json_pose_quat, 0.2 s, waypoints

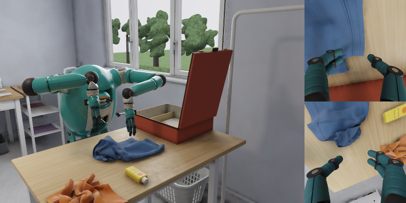R 514 -247 198, 13 -5 -99, 93 -33 13, 60, tips 0 -39 145, 12 38 146, -12 38 147. L 445 15 71, 6 -1 -100, -94 34 -6, 59, tips 0 39 145, 12 -37 147, -12 -38 147. Base. Camera 1625 -822 624, -73 63 -25, 65 76 -1
{"right": {"position": [0.514, -0.247, 0.198], "rotation": [0.055, 0.815, 0.575, 0.038], "gripper": 0.060, "thumb": [0.000, -0.039, 0.145], "index": [0.012, 0.038, 0.146], "middle": [-0.012, 0.038, 0.147]}, "left": {"position": [0.445, 0.015, 0.071], "rotation": [0.019, -0.573, 0.819, -0.023], "gripper": 0.059, "thumb": [0.000, 0.039, 0.145], "index": [0.012, -0.037, 0.147], "middle": [-0.012, -0.038, 0.147]}, "base": [0.000, 0.000, 0.000]}

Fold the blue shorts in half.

{"left": {"position": [0.444, 0.018, 0.052], "rotation": [0.020, -0.573, 0.819, -0.023], "index": [0.012, -0.038, 0.147]}}
